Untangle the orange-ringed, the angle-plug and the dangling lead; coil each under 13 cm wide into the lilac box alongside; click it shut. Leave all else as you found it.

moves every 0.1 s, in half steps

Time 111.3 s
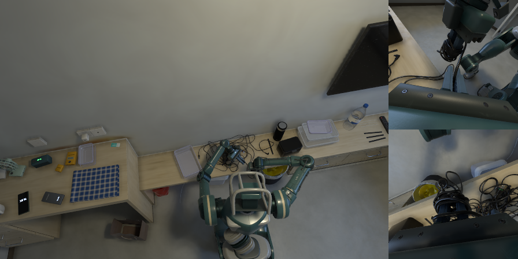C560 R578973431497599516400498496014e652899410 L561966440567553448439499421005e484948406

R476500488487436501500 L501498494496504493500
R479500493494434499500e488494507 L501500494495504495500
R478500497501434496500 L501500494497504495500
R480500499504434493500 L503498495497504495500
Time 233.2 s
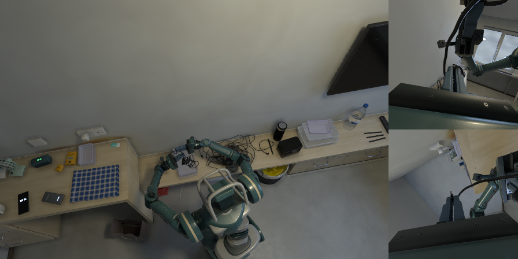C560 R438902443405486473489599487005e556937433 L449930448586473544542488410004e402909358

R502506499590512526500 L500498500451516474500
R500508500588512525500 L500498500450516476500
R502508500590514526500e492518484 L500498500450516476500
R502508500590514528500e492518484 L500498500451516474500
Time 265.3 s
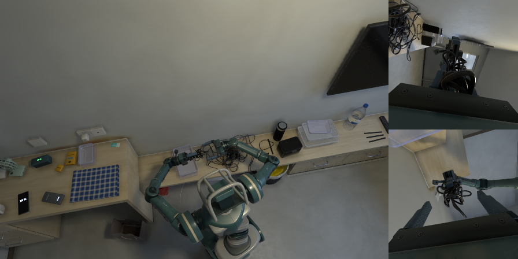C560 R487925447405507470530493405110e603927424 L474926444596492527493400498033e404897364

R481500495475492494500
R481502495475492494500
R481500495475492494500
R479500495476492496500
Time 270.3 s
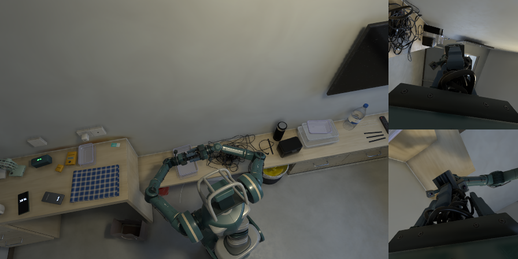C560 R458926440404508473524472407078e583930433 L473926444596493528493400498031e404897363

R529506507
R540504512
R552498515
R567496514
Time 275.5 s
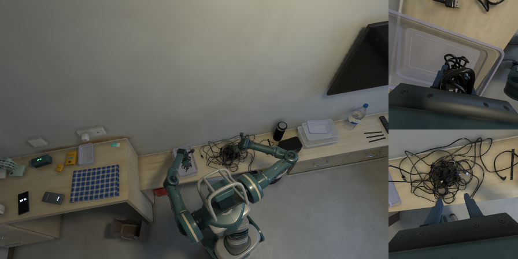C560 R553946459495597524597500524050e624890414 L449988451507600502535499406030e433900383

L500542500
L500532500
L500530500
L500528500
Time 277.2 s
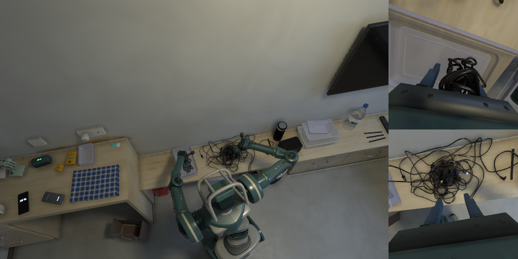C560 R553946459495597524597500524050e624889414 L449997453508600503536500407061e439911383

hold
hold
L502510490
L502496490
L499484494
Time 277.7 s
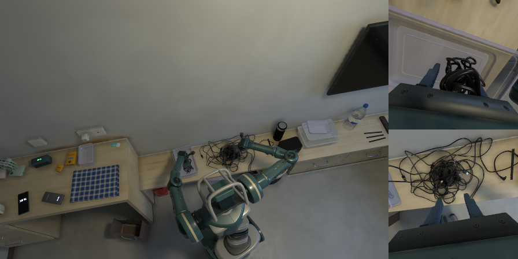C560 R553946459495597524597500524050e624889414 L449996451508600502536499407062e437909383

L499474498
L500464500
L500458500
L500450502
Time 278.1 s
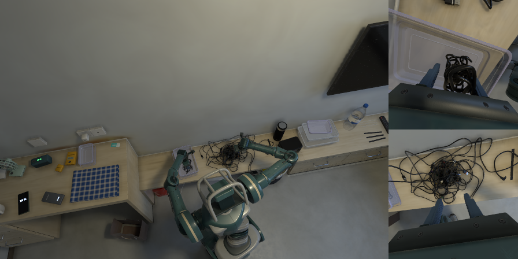C560 R553946459495597524597500524050e624889414 L449988451507600503535500407062e433903383

L500442502
L500436500
L500434500
L502432500
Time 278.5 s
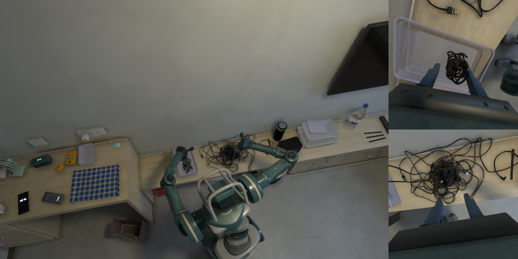C560 R553946459495597524597499524050e624889414 L449975451507600503536500407062e429894382

L506428501
L510422500
L512424501
L508452500
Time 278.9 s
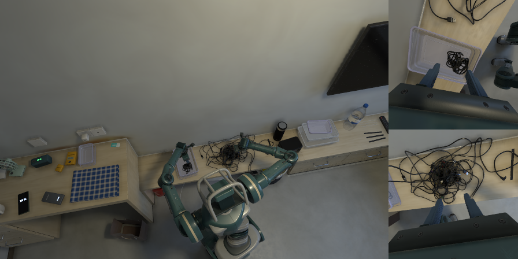C560 R553946459495597524597500524050e624889414 L451959452508600503536500407062e427884381

L504482501
L500500500
hold
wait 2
L501508496500526502523
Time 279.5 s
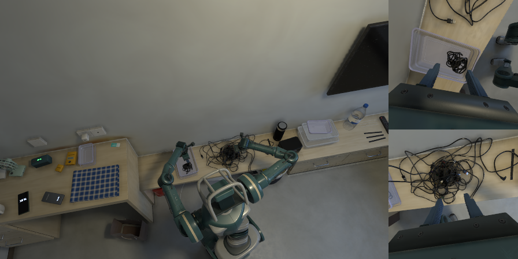C560 R553946459495597524597500524050e624889414 L451959452508600503536500407062e428882381

L502516490500552500500
L505520489500566500500
L503520488502566500500
L505520489502566500500
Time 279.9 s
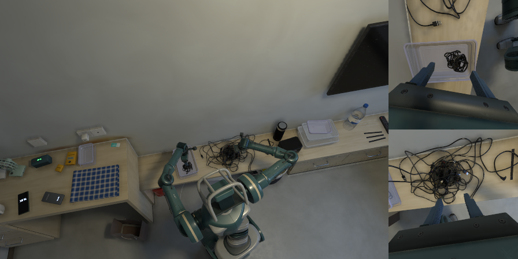C560 R553946459495597524597500524050e624889414 L452962450507600500495500400085e427885381

L503520488500566500500
L503518488500566500500
L503518488500566498500
L503518488500566498500
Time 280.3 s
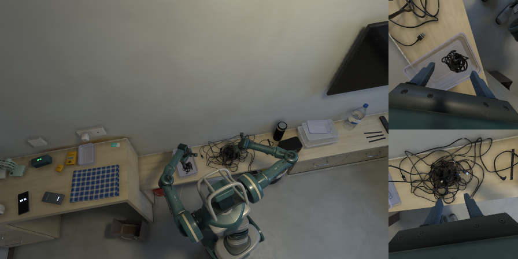C560 R553946459495597524597500524050e624889414 L453966447507600496449500414085e427889381

L501520488500566500500
L503520488502564500500
L503520488502566500500
L502520490500562500500
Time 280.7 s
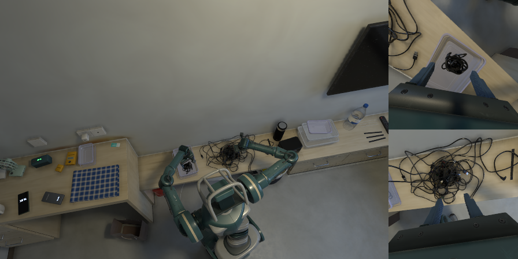C560 R553946459495597524597500524050e624889414 L453970445504600495415501447085e427891381

L500526490500556500500
L502534492500536500500
L501538494
L501542496
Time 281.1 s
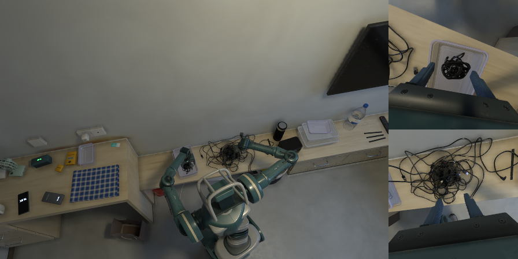C560 R553946459495597524597500524050e624889414 L453977443502600493404500471085e427895381

L500546498
L500546498
L501544496
L500528498
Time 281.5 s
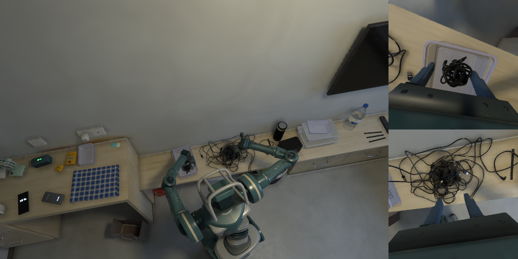C560 R553946459495597524597500524050e624889414 L453985443502600493404500471085e429901381

hold
hold
hold
L496494499500500498511
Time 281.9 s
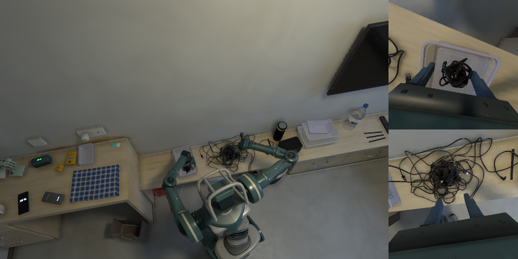C560 R553946459495597524597500524050e624889414 L453987442502600493404500471085e430902381

L492490500
L490486500500500500500
L492488500
L494492501
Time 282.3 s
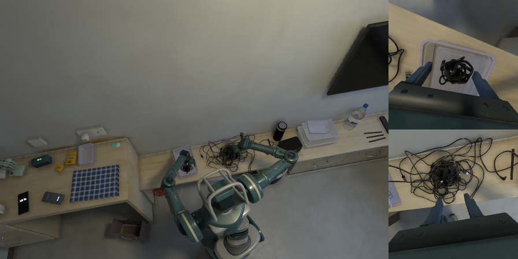C560 R553946459495597524597500524050e624889414 L452985442502600493404500471096e428901381

hold
L498508500
L500520500
L500526498
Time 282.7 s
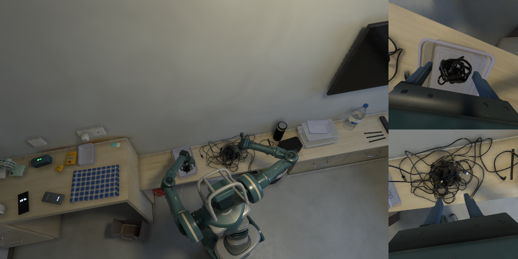C560 R553946459495597524597500524050e624889414 L451986442503600493404500471096e428902381

L500524498
L498516500
hold
hold
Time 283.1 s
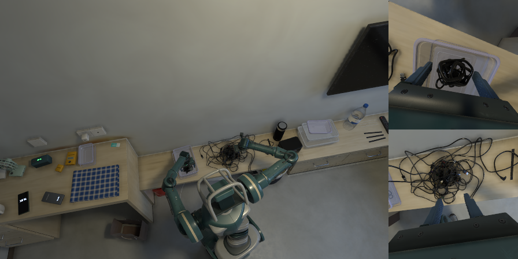C560 R553946459495597524597500524050e624889414 L451990442502600493404500471096e429904381

hold
L500500500500500500460
L500500500500500500460
L500500500500500500460
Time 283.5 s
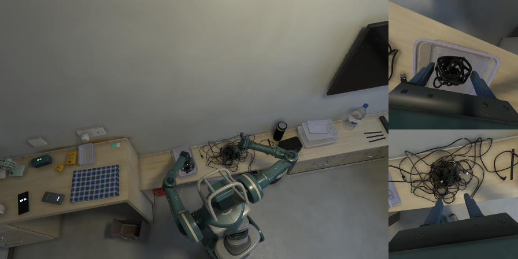C560 R553946459495597524597500524050e624889414 L451990442502600493404500471082e429904381

L500500500500500500460
L500500500500500500467
hold
hold
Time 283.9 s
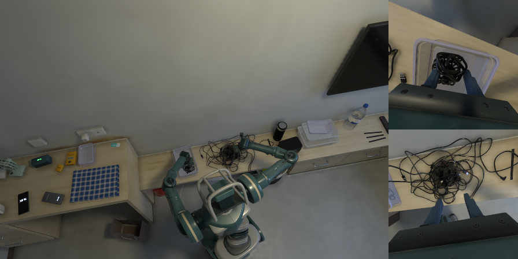C560 R553946459495597524597500524050e624889414 L451990442502600493404500471047e429904381

hold
L502502500500500498497
hold
hold
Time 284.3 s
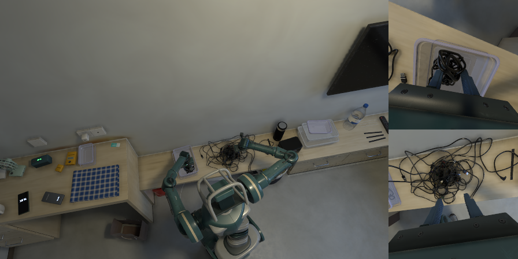C560 R553946459495597524597500524050e624889414 L451990442503600493404501471039e429904381

L500502500500500500500
hold
hold
L496502517
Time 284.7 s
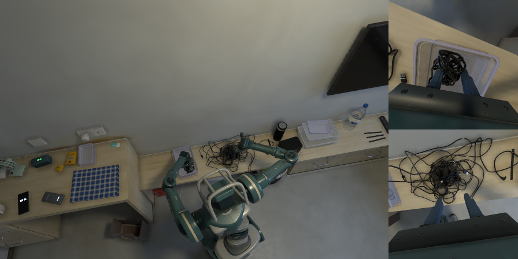C560 R553946459495597524597500524050e624889414 L451990442502600493404500471039e429904381

L492502531
L492504531504500501500
L495508519508500502500
L496514507510500502500
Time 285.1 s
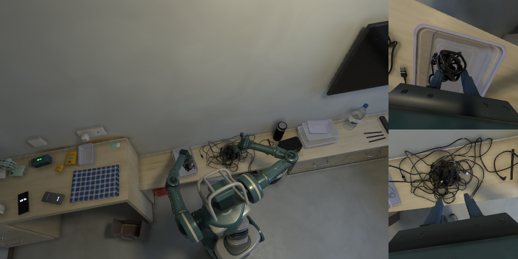C560 R553946459495597524597499524050e624889414 L450990447502600496404500471039e434906382

L501520494512500503500
L503522488516500504500e471482493
L505522487516500504500e473480491
L507522487514500503500e479492493
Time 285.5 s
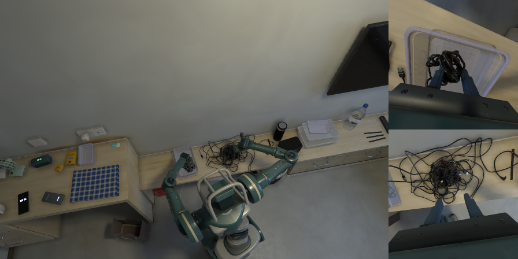C560 R553946459495597524597500524050e624889414 L450993446499600506404500471039e429903381

L508526485514500503500
L504530483513500505500
L502532482511500505500
L501524486
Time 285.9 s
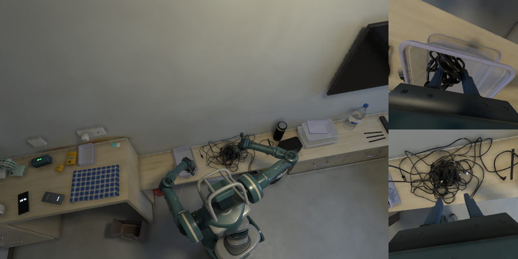C560 R553946459495597524597500524050e624890414 L451996445496599515404501471039e425901379

hold
L500518490498500501500
hold
hold
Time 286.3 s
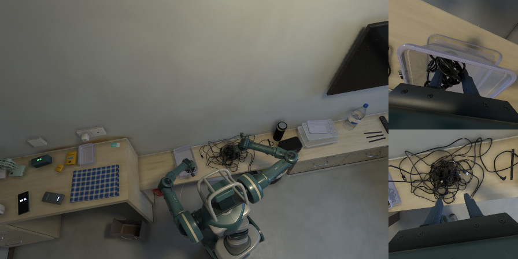C560 R553946459495597524597500524050e624890414 L451996444496598519404501471038e424900379

hold
hold
hold
hold
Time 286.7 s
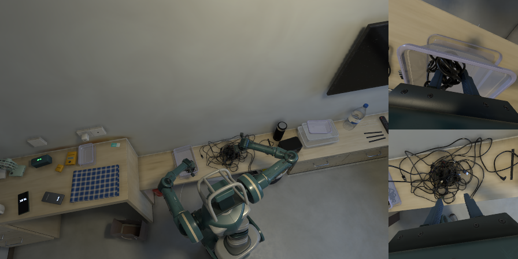C560 R553946459495597524597500524050e624890414 L451996444496598519404502471038e424900379

hold
L498506491494500501537
L498498491
L502498492
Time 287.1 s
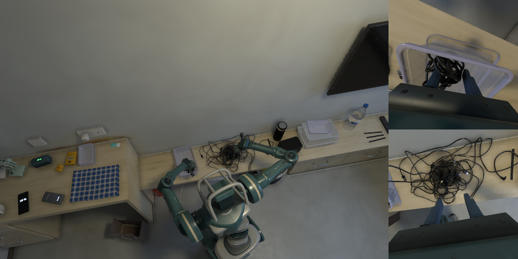C560 R553946459495597524597500524050e624890414 L450996444496598518404501470051e424900379

L503498495
L501482496
L500462500
L500448502
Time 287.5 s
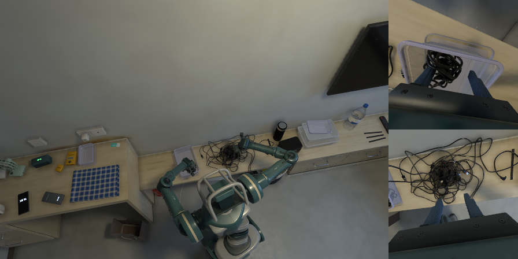C560 R553946459495597524597500524050e624890414 L451993443496599517404501471075e423897379

L500448500
L498446500500498500500
L498444500498494500500
L500442498493482496500
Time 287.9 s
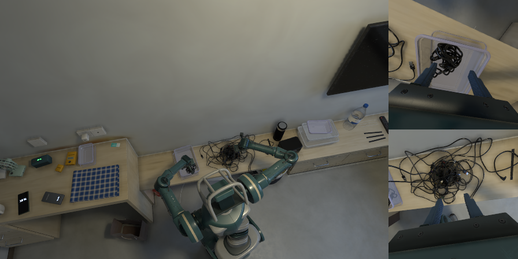C560 R553946459495597524597500524050e624890414 L451982443495599516405501470075e420890377

L501440496487472493500
L499438498485468492500
L499438498485468494500
L500436498487468495500
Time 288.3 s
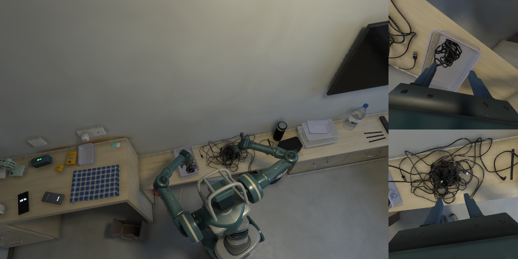C560 R553946459495597524597499524050e624890414 L451967442498600506414501449075e420884377

L503440497487470495500
L502462499491480496500
hold
hold
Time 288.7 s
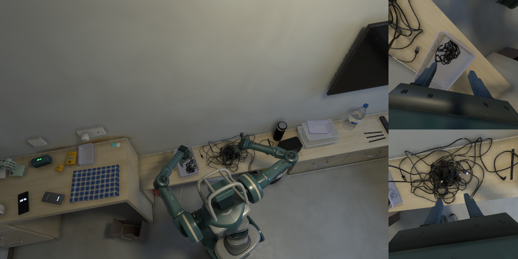C560 R553946459495597524597500524050e624890414 L451959442500600500422500437075e421881377

hold
hold
hold
R507532520495484497480
R517564539491470496500
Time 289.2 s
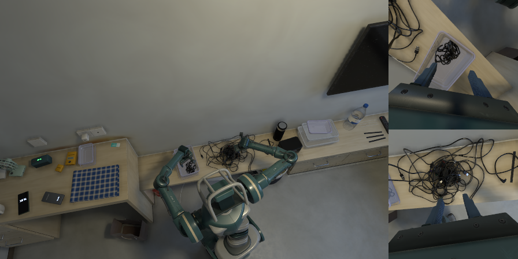C560 R554950461494598521595499531041e623891415 L451959442500600500422500437075e421881377

R523582549487462493500 L500500500
R523578549489462493500
R521578548489462493500
R524578547490462491500
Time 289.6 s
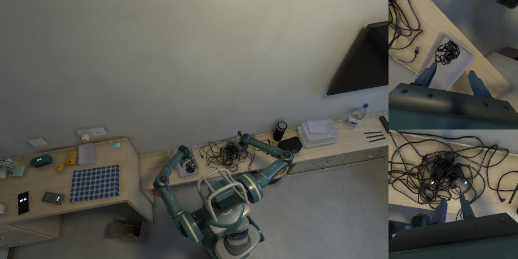C560 R558967472495599511583498555030e620900418 L451959442500600500422500437075e421881377

R524578547490462491500
R523578549490462491500
R523576549489462493500
R522570544489464493500
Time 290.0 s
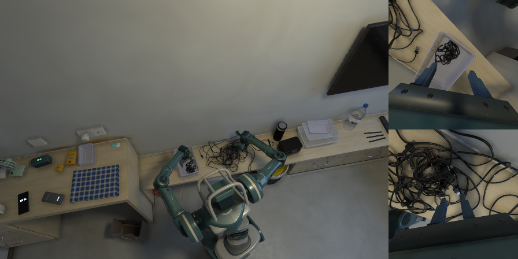C560 R563983481498600501565500576030e612912423 L451959442500600500422500437075e421881377

R514544528495478495500
hold
hold
R500498502500500500500
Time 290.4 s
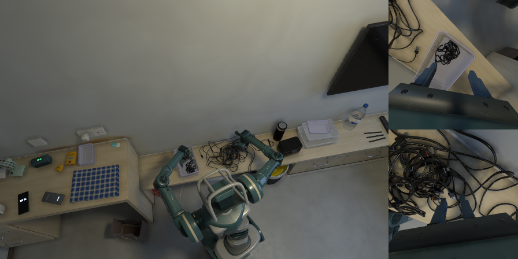C560 R564987484500600500560500580030e609916425 L451959442500600500422500437075e421881377

hold
hold
R501522496500484500497
R502546492500470500500
